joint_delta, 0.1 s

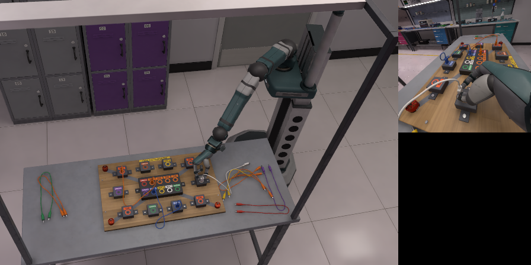R joints -52 73 61 -6 63, 522 657 68, -14 70 -70, 99 12 -8, 4, tips 13 34 124, 16 61 125, 7 45 63. Torso joints 744. Base. Camera 755 1826 1846, -10 -63 -77, -99 4 10

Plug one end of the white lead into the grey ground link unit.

R502489516497486496t502514496i502485495m500500501 B500500500
